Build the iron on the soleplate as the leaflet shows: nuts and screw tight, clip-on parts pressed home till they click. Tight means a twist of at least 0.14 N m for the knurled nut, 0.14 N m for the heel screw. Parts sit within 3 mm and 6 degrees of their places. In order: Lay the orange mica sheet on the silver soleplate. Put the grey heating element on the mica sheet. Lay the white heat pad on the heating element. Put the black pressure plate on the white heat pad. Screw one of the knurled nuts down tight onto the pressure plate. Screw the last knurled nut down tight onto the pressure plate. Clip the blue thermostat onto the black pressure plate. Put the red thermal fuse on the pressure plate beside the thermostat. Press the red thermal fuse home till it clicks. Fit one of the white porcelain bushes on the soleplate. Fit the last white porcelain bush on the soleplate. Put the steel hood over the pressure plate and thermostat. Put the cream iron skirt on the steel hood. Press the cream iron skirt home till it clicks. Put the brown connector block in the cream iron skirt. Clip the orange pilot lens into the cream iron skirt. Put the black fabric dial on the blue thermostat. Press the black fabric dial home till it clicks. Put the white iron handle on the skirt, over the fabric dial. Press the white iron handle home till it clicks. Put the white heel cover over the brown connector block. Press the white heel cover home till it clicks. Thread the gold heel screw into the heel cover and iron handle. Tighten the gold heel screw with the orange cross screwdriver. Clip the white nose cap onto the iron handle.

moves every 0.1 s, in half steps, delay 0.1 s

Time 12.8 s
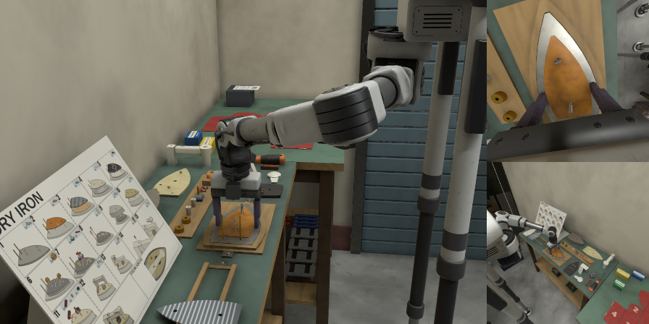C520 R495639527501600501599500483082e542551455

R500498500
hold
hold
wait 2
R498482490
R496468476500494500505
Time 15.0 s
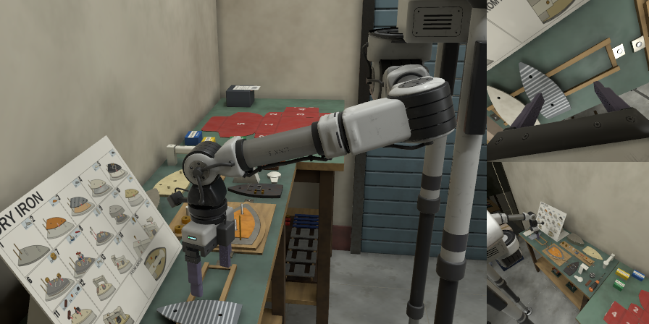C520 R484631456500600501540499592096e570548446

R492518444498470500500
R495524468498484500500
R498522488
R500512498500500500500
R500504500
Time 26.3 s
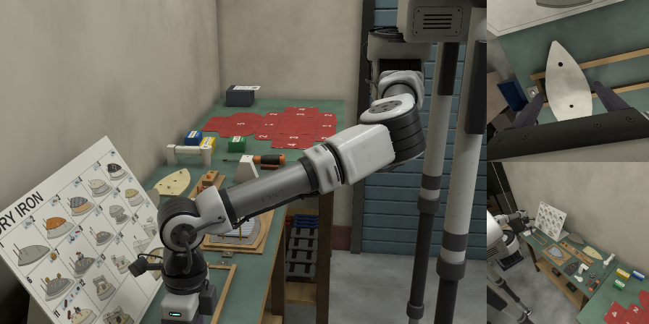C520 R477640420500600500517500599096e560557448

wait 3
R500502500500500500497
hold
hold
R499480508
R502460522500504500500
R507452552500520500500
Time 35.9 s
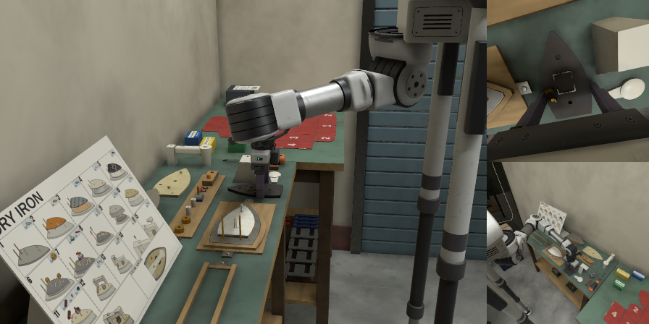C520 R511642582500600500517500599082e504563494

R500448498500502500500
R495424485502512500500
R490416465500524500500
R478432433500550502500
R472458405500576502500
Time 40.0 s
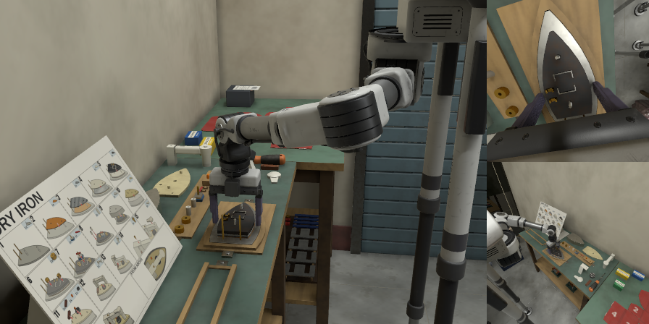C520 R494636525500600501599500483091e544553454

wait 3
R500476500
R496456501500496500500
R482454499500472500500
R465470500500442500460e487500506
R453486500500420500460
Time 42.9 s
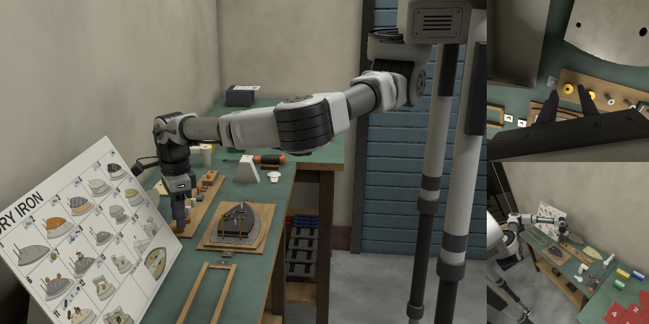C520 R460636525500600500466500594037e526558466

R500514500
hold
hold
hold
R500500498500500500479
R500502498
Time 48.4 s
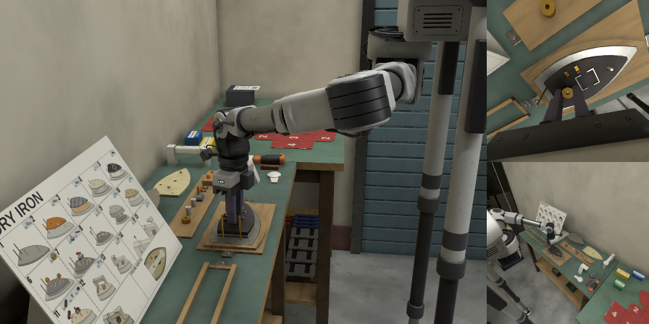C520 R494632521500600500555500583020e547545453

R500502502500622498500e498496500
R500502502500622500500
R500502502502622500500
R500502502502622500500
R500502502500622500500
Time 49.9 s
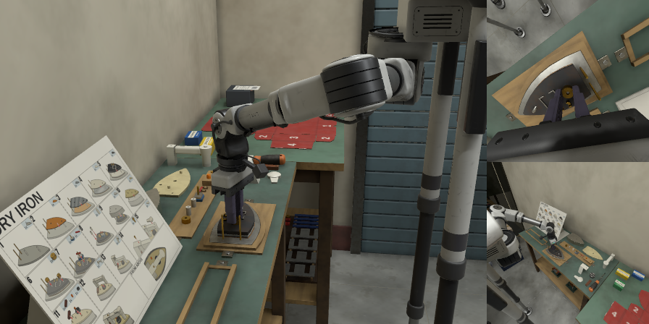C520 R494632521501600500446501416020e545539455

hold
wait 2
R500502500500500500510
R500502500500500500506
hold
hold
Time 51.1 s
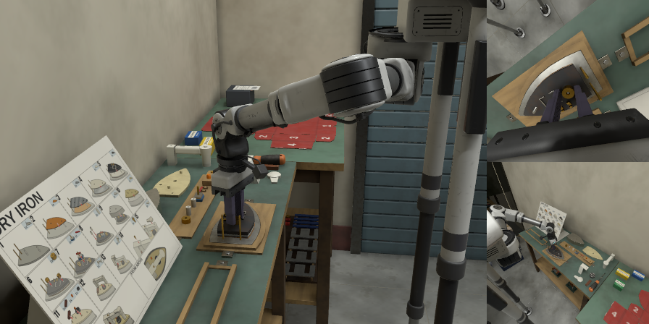C520 R494632521501600500457501410026e545539455

R500500500500378500500
R500500500500378500500
R500500500500378500500
R500500500500378500500
R500500500500378500500
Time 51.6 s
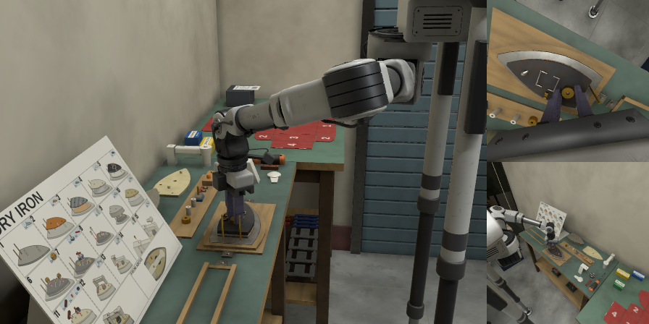C520 R494632521501600500556500417026e546541454

R500500500500378500500e505512495
R500500500500378500500
R500500500500378500500
R500500500500378500500
R500500500500378500500
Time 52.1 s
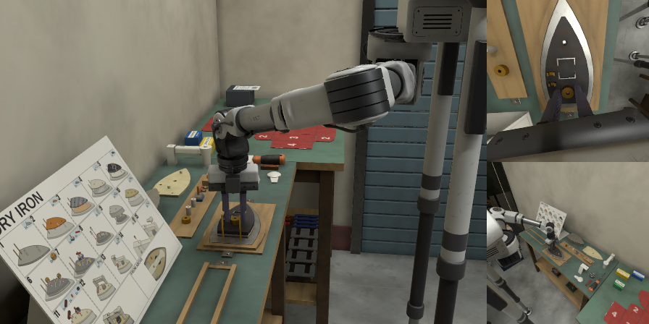C520 R494632521501600501599499511026e546543454

R500500500500378500500e500512500
R500500500500378500500
R500500500500376500500
R500500500498376500500
R500500500498378500500e503514495
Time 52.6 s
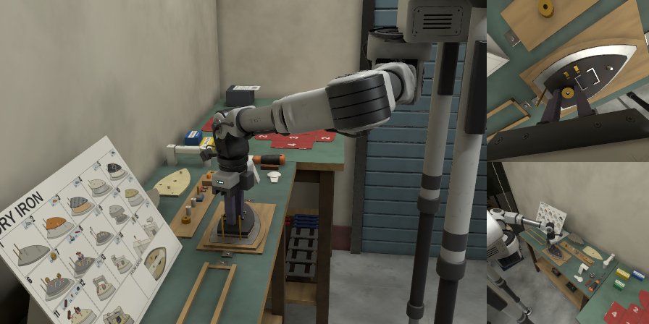C520 R494632521500600501537499593026e547545453

R500500500500378500500
R500500500500378500500
R500500500500378500500
R500500500500378500500
R500500500500390500500
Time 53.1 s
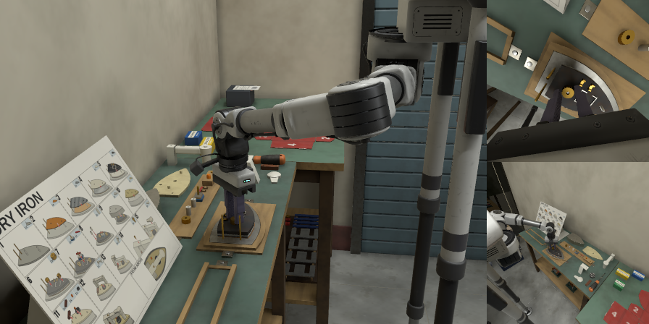C520 R494632521501600500436500577026e547549453

R500500500498414500500
R500500500498444500490
R500500500500474500500
hold
hold
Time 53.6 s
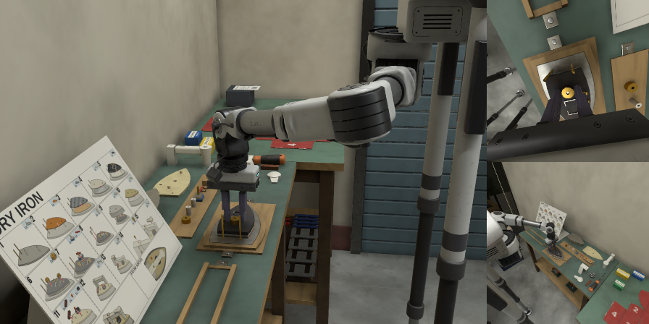C520 R494632521501600500402501522022e547550452

hold
R500500500500500500493
R500500500500514500504e500504500
R500500500500536500500
R500500500500566500500
R500500500500596500500
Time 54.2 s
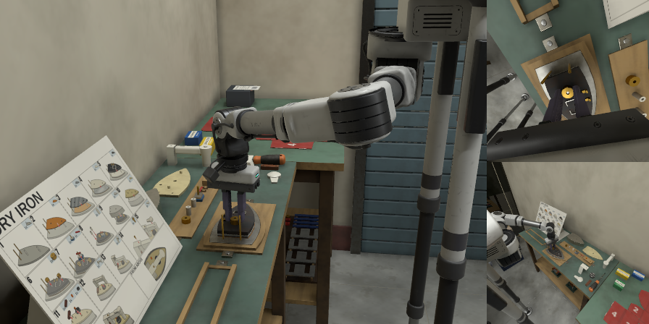C520 R494632521501600500407501537021e547550452

R500500500500616500500
R500500500500622500500
R500500500500622500500e498492502
R500500500500622500500
R500500500500624500500
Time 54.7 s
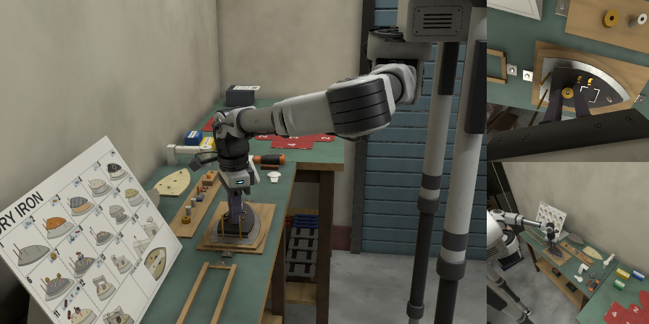C520 R494632521500600500483500599021e547547453

R500500500500624500500
R500500500500622500500
R500500500500622500500
R500500500500624500500e498496502
R500500500500624500500
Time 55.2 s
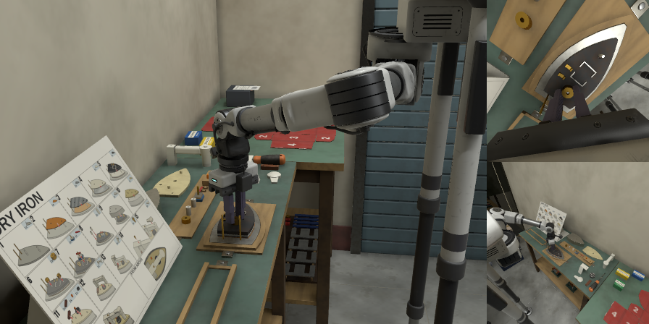C520 R494632521500600500579500561021e546544453

R500500500500622500500
R500500500500622500500
R500500500500622500500
R500500500500624500500
R500500500500624500500e496498503
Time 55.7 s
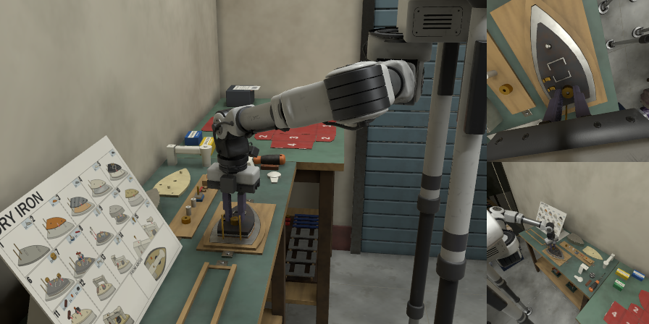C520 R494632521500600501591500459021e546542454

R500500500500622500500
R500500500500622500500
R500500500500624500500
R500500500500624500500
R500500500500622500500e500500500
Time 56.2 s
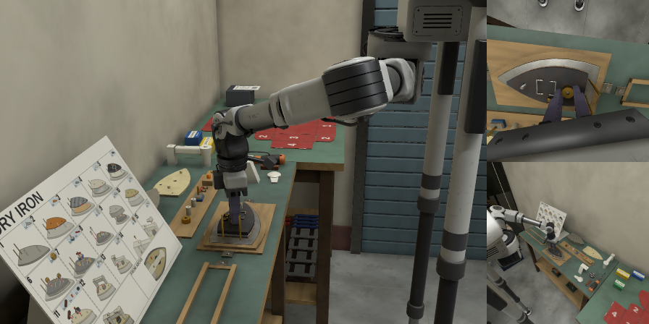C520 R494632521501600501506501400021e545540454

R500500500500610500500
R500500500500586500500
R500500500500556500510
R500500500500526500505
hold
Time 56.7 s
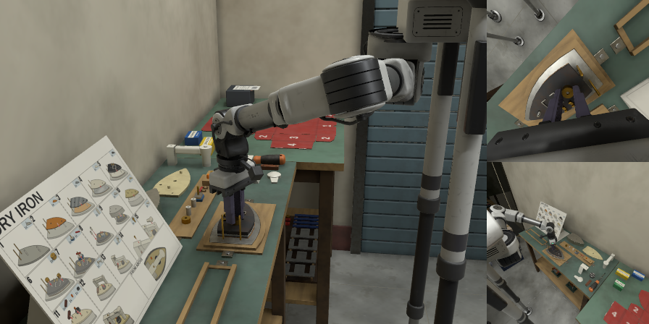C520 R494632521501600500436501423021e545540455

hold
hold
hold
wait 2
R500500500500476500500
R500500500500448500500
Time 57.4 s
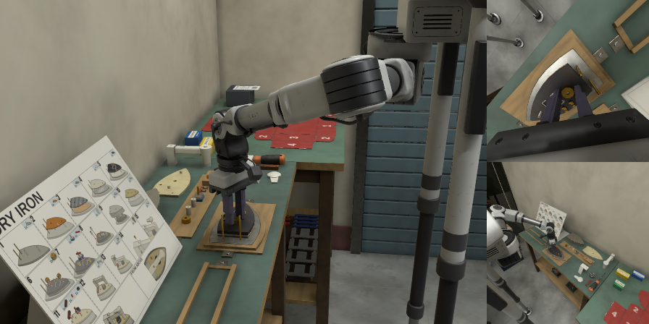C520 R494632521501600500436501423026e545540455

R500500500500416500500
R500500500500394500500
R500500500500380500500
R500500500500378500500e505510495
R500500500500378500500
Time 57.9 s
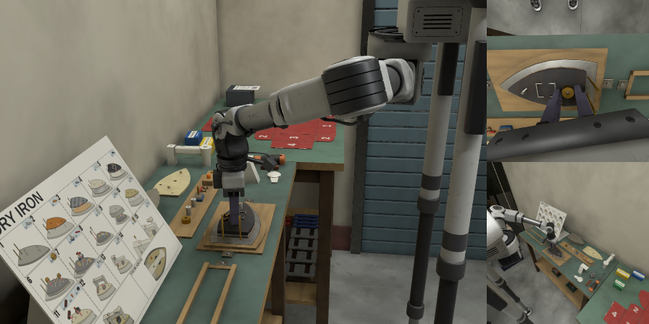C520 R494632521501600501515500401026e545540455

R500500500500376500500
R500500502500376500500
R500500502500378500500
R500500500500378500500
R500500500500378500500e502512498
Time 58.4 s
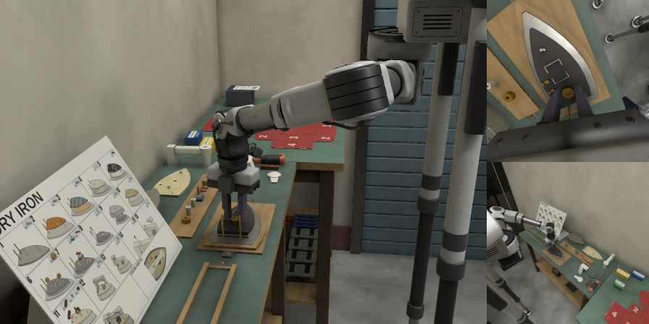C520 R494632521500600501594500467026e546542454

R500500500500376500500
R500500500500376500500
R500500500500378500500
R500500500500378500500
R500500500500378500500
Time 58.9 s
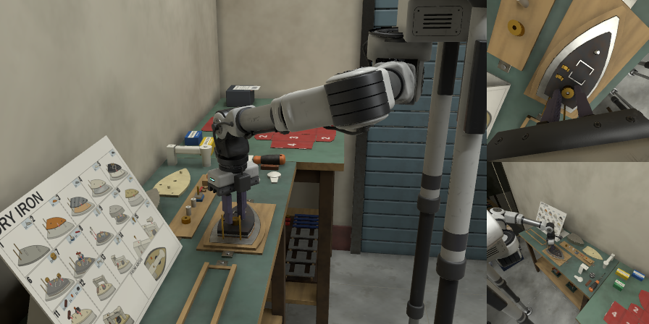C520 R494632521500600500573499568026e546544453

R500500498500378500500e504516497
R500500498500378500500
R500500500500376500500
R500500500498376500500
R500500500498378500500
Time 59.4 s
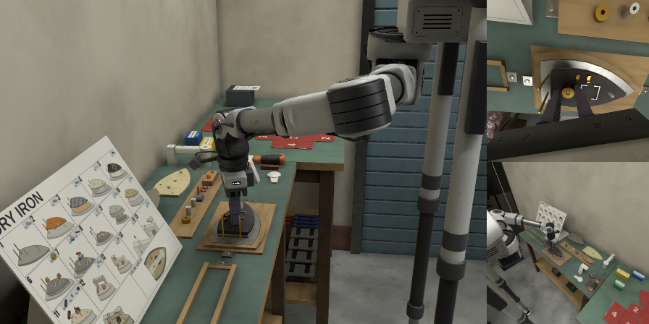C520 R493632521500600500474500597026e547547453

R500500500500378500500
R500500500500380500500e505518495
R500500500500400500500
R500500500500428500490
R500500500500460500500
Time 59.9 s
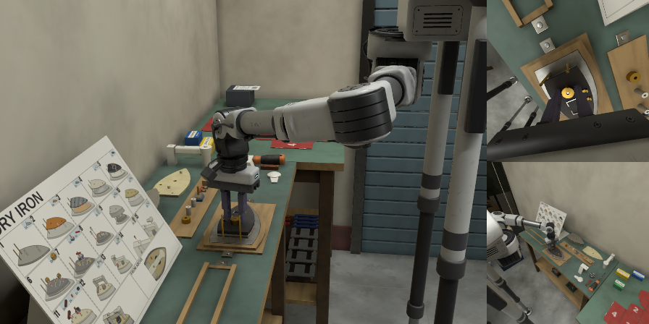C520 R493632521501600500405501533026e547550452

hold
hold
hold
hold
R500500500500504500500
R500500500500524500494
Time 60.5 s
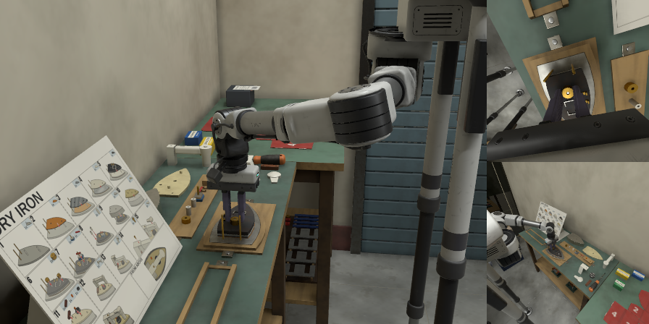C520 R493632521501600500402501522020e548551452

R500500500500550500500
R500500500500584500500
R500500500500608500500
R500500500500620500500
R500500500500622500500e498494502
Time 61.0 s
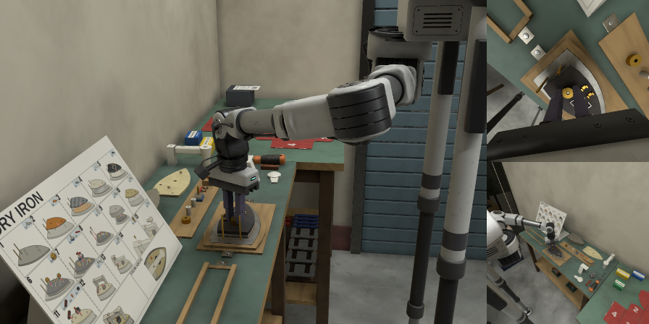C520 R493632521501600500427501569020e547548453

R500500500500622500500
R500500500500622500500
R500500500500622500500
R500500500500624500500
R500500500500624500500
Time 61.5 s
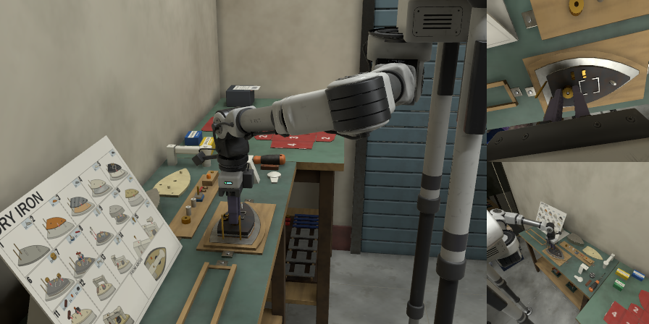C520 R493632521500600500526500597020e547546453

R500500500500622500500
R500500500500622500500
R500500500500624500500e500498500
R500500500500624500500
R500500500500622500500
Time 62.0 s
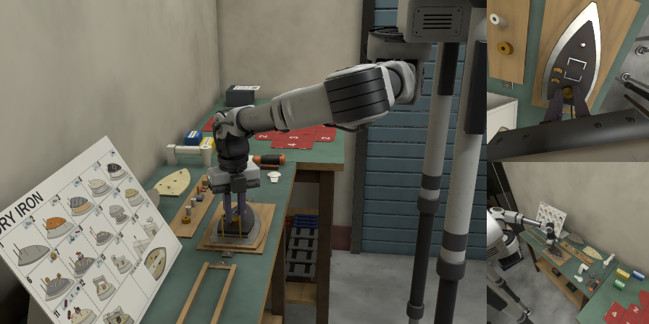C520 R494632521500600501598500522020e546543454

R500500500500622500500
R500500500500622500500
R500500500500624500500
R500500500500624500500
R500502500500622500500e496500503
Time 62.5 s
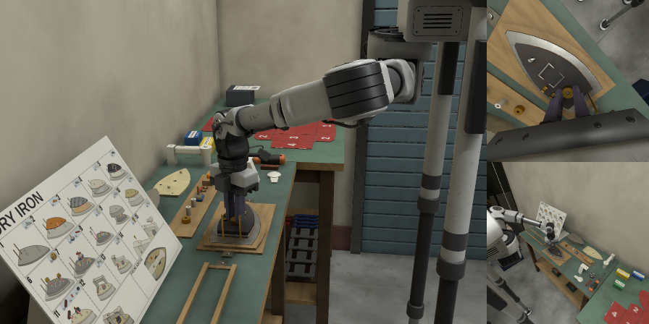C520 R494632521501600501565500424020e546541454

R500502500500622500500
R500502500500622500500
R500502500500620500500
R500502500500600500500
R500500500500572500510
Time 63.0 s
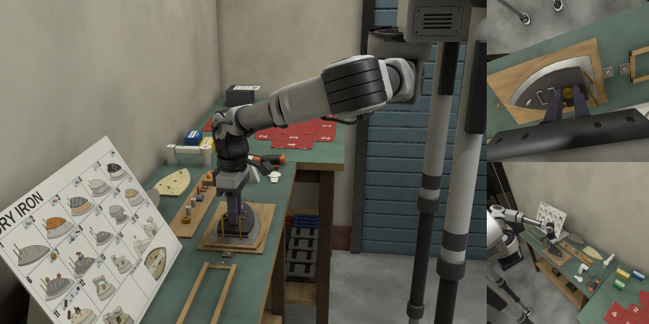C520 R494632521501600500465501407020e545539455

R500500500500540500506
hold
hold
hold
hold
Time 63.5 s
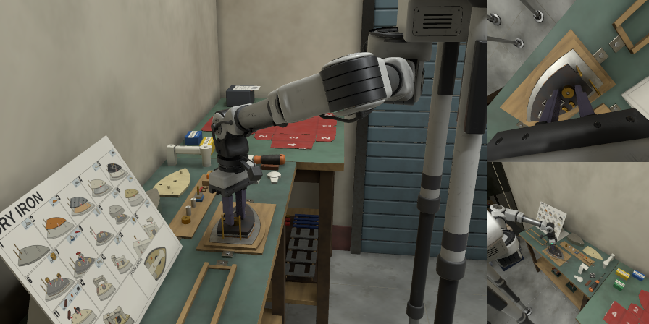C520 R494632521501600500435501424026e545539455

hold
hold
R500500500500476500500
R500500500500448500500
R500500500500416500500e500510500
R500500500500394500500
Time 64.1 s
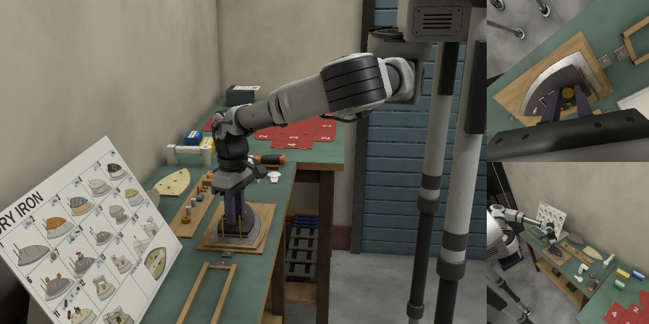C520 R494632521501600500455501411026e545539455

R500500500500380500500
R500500500500378500500
R500500500500378500500
R500500500500378500500e505512495
R500500500500376500500
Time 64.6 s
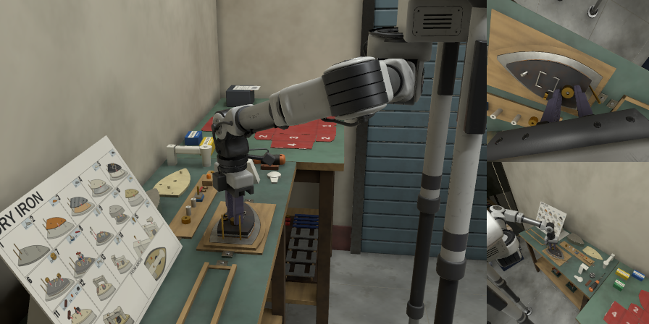C520 R494632521501600501555500416026e545540454

R500500502500376500500
R498500500500378500500
R500500500500378500500
R500500500500378500500
R500500500500378500500
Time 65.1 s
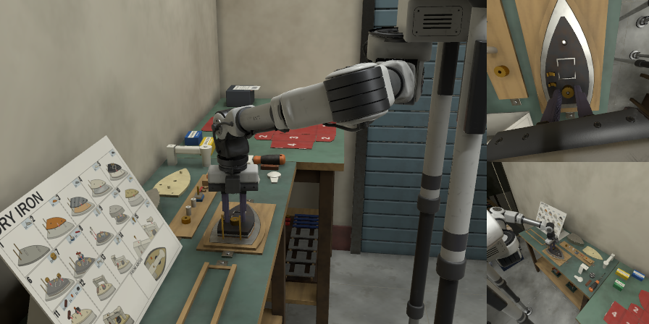C520 R494632521500600501600500510026e546542454

R500500500500376500500e500514500
R500500500500376500500
R500500500500378500500
R500500498500378500500
R500500500500378500500e500516500
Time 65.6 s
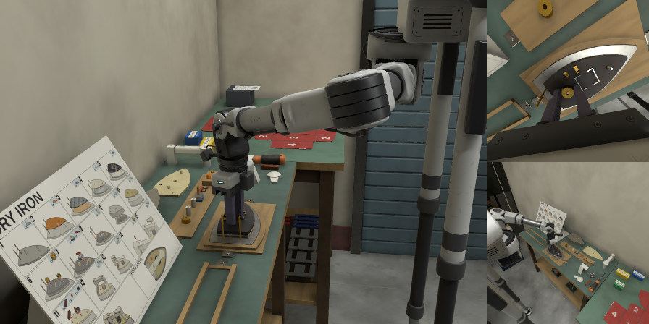C520 R494632521500600500538500592026e547545453

R500500500500376500500
R500502500500376500500
R500500500498378500500
R500500500498378500500
R500500500500382500500
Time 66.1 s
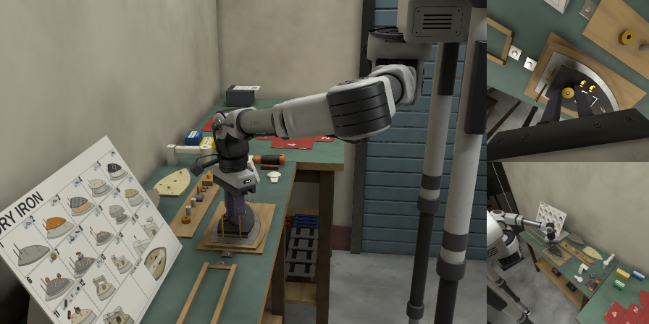C520 R494632521500600499436501577026e547548453

R500500500500400500500e505516495
R500500500500428500490
R500500500500460500500
hold
hold
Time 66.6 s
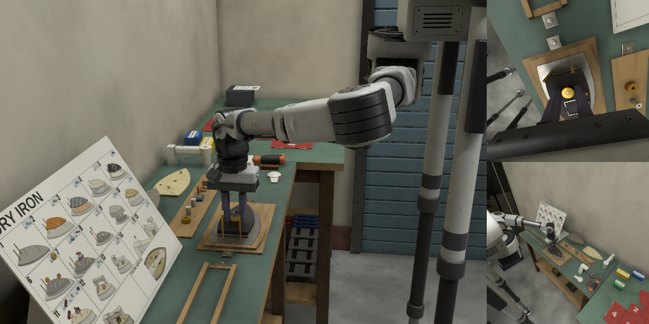C520 R493632521501600500402501522022e547551452

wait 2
R500500500500504500493
R500500500500524500504
R500500500500550500500
R500500500500582500500
R500500500500608500500
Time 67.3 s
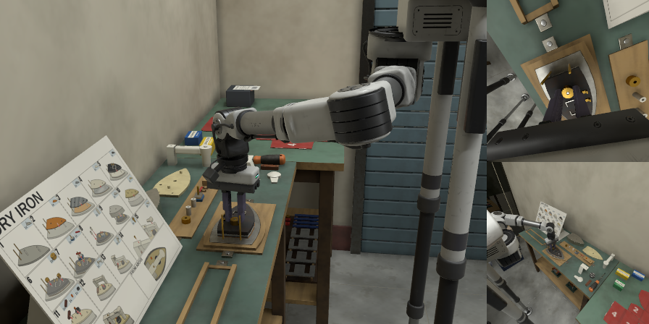C520 R493632521501600500407501538021e547550452

R500500500500620500500
R500500500500622500500e498492502
R500500500500622500500
R500500500500624500500
R500500500500624500500
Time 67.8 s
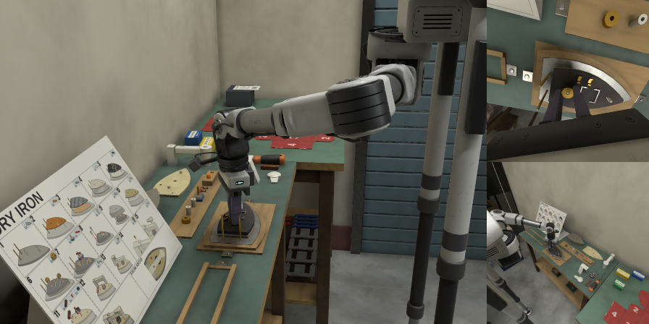C520 R493632521500600500483500599021e547547453

R500500500500622500500
R500500500500622500500
R500500500500622500500
R500500500500624500500e500496500
R500500500500624500500
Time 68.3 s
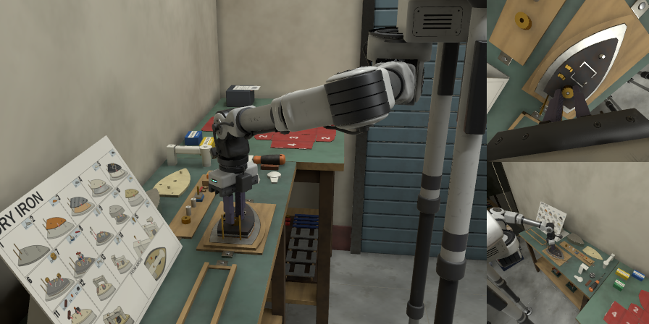C520 R493632521500600500579500561021e546543454

R500500500500622500500
R500500500500622500500
R500500500500624500500
R500500500500624500500
R500500500500622500500e500498500
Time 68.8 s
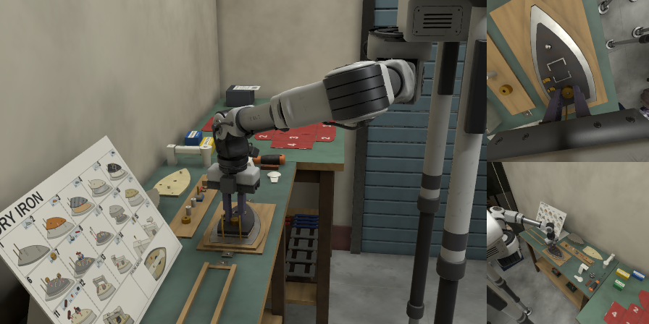C520 R494632521500600501591500458021e546542454

R500500500500622500500
R500500500500622500500
R500500500500624500500
R500500500500624500500
R500500500500618500500
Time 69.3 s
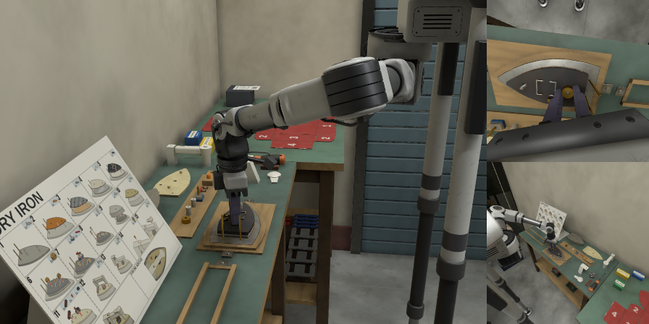C520 R494633521501600501506501400021e545540455

R500500500500598500500
R500500500500574500510
R500500500500540500505
R500500500500514500500
R500500500500502500500
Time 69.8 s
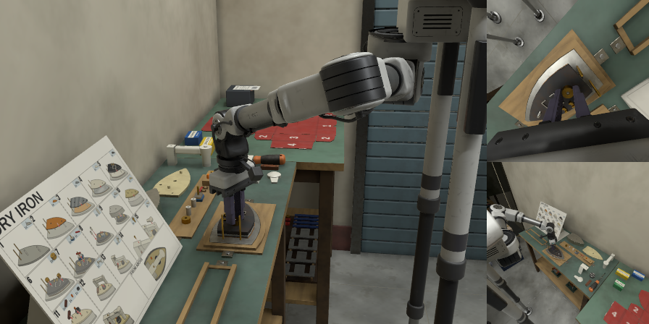C520 R494633521501600500436501423021e545539455

hold
hold
hold
hold
hold
R500500500500476500500
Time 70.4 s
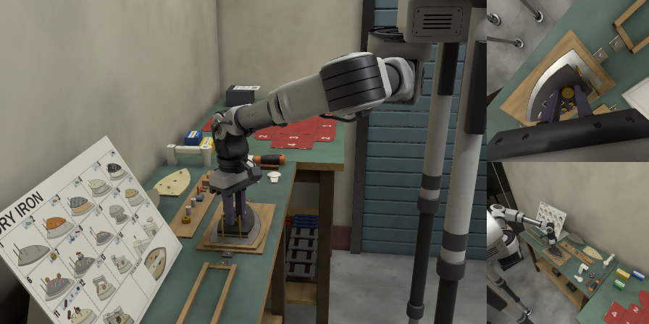C520 R494633521501600500435501424026e545539455

R500500500500448500500
R500500500500416500500e502510498
R500500500500392500500
R500500500500380500500
R500500500500378500500
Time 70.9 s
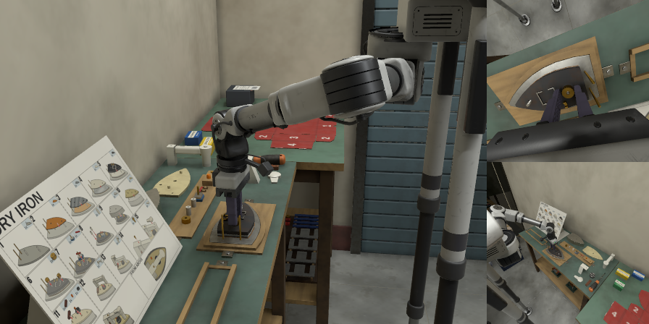C520 R494632521501600500483501401026e545540455

R500500500500378500500
R500500500500378500500
R500500500500376500500e505512495
R500500500500376500500
R500500502500378500500
